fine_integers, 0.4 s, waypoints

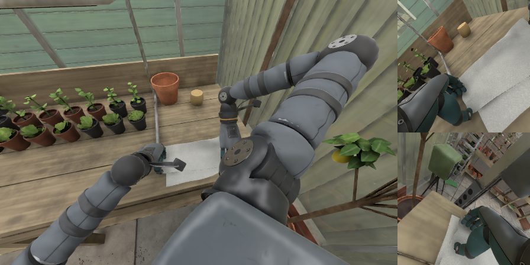R 125 -362 16, 0 0 -100, -64 77 0, 47, tips 15 16 124, 21 78 125, 4 78 125, -13 76 121, -28 77 109. L 327 -189 15, 2 -2 -100, -58 82 -3, 42, tips 15 -20 124, 21 -76 125, 4 -77 125, -12 -75 122, -28 -77 109. Camera 91 -67 467, 34 -55 -77, -85 -52 0
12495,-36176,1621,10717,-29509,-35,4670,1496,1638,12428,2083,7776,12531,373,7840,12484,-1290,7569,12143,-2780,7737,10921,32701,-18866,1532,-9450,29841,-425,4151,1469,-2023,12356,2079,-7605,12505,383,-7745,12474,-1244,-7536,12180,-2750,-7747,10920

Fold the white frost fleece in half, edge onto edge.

12556,-36205,1353,10711,-29506,-110,1140,1648,4010,11984,2079,6280,12260,378,6804,12373,-1289,6752,12143,-2783,7030,10921,33014,-19308,1061,-9450,29836,-453,1138,1614,-4043,11979,2077,-6266,12334,384,-6772,12369,-1243,-6780,12180,-2755,-6994,10920
